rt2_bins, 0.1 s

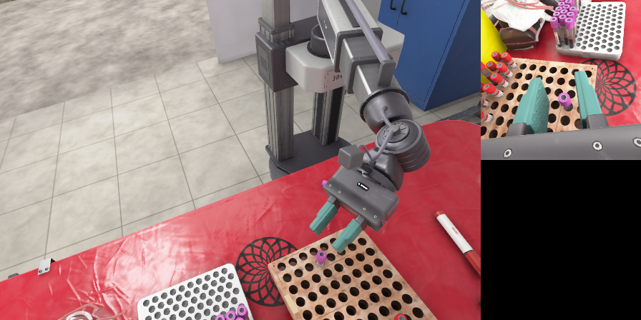R 633 -373 135, 31 -87 -39, -94 -34 0, 32. Camera 817 -530 561, -67 14 -72, 34 93 -13

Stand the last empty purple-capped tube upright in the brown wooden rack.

0 128 128 128 128 128 128 169
